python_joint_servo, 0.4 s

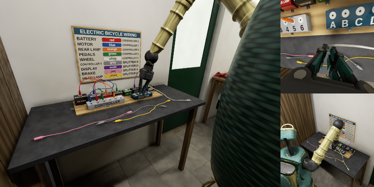R joints 143 23 3 121 -23 -16 51, 652 -273 109, 14 21 -97, -66 -71 -25, 12. Torso joints 658. Base. Camera 194 378 408, 54 -75 -37, -80 -59 3
arm.servo_j([2.488, 0.401, 0.048, 2.103, -0.398, -0.287, 0.890])
arm.gripper.move(0.012)
torso.move(0.658)
base.move(0.000, 0.000, 0.000)

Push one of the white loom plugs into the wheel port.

arm.servo_j([2.461, 0.170, -0.018, 2.076, -0.480, -0.175, 0.862])
arm.gripper.move(0.000)
